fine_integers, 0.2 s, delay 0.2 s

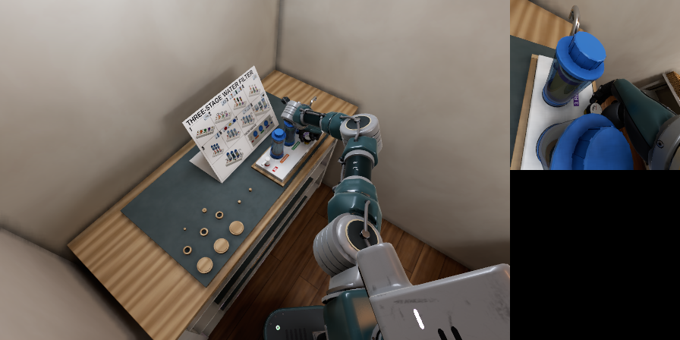R -39 -779 73, 1 0 -100, -95 -30 -1, 31, tips 15 24 125, 24 69 125, 6 70 126, -10 40 63, -21 39 56. Base. Camera 240 -22 954, -4 -56 -82, -100 7 0
-3938,-77922,7264,-25222,18577,-86,3101,1523,2370,12452,2355,6911,12540,579,7030,12637,-981,3987,6308,-2127,3878,5640,0,0,0

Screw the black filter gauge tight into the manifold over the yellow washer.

-4125,-77769,7266,-30313,7969,-113,3972,1507,1998,12365,2355,7411,12540,598,7335,12554,-981,3987,6509,-2127,3878,5841,-4,1,-1
